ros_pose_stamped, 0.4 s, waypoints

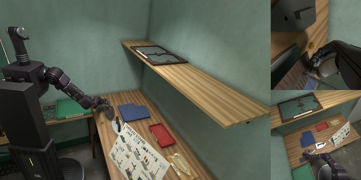R 491 -412 60, 15 -73 -67, 95 30 -11, 9, tips 14 29 105, 21 51 106, 5 50 104, -8 35 48, -18 35 43. Base. Camera -772 -720 1048, 86 2 -51, 8 -99 8
pose: {position: {x: 0.4914, y: -0.4121, z: 0.0600}, orientation: {x: 0.524, y: 0.750, z: -0.279, w: 0.294}}
gripper: {position: 0.0088}
thumb: {thumb_x: 0.0143, thumb_y: 0.0286, thumb_z: 0.1046}
index: {index_x: 0.0205, index_y: 0.0506, index_z: 0.1058}
middle: {middle_x: 0.0051, middle_y: 0.0495, middle_z: 0.1043}
ring: {ring_x: -0.0081, ring_y: 0.0354, ring_z: 0.0476}
little: {little_x: -0.0183, little_y: 0.0351, little_z: 0.0430}
base: {forward: 0.0000, left: 0.0000, turn_left: 0.000}

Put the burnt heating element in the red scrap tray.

pose: {position: {x: 0.4914, y: -0.4121, z: 0.0718}, orientation: {x: 0.523, y: 0.750, z: -0.279, w: 0.293}}
gripper: {position: 0.0000}
thumb: {thumb_x: 0.0140, thumb_y: 0.0493, thumb_z: 0.0965}
index: {index_x: 0.0181, index_y: 0.0396, index_z: 0.1018}
middle: {middle_x: 0.0051, middle_y: 0.0436, middle_z: 0.1023}
ring: {ring_x: -0.0091, ring_y: 0.0364, ring_z: 0.0466}
little: {little_x: -0.0179, little_y: 0.0342, little_z: 0.0429}
